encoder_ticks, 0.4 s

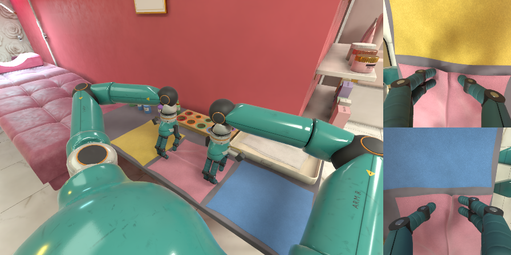R joints 133 40 -70 112 104 -94 -77, 389 36 41, 0 1 -100, -100 0 0, 42, tips 0 -30 146, 12 29 147, -12 29 146. L joints 119 96 -70 130 -70 92 63, 393 261 20, -10 -1 -100, 100 0 -10, 41, tips 0 29 145, 12 -29 147, -12 -29 147. Torso joints 254. Base. Camera 15 -157 503, 65 52 -55, 61 -79 -2
3563,2499,1246,3320,3228,982,1169,42,0,-30,146,12,29,147,-12,29,146,3403,3136,1251,3531,1257,3090,2765,41,0,29,145,12,-29,147,-12,-29,147,254,0,0,2048

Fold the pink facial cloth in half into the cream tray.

3551,2501,1228,3300,3230,1000,1142,42,0,-31,146,12,29,146,-12,29,146,3403,3136,1250,3530,1261,3093,2764,40,0,28,145,12,-29,147,-12,-29,147,252,0,0,2048
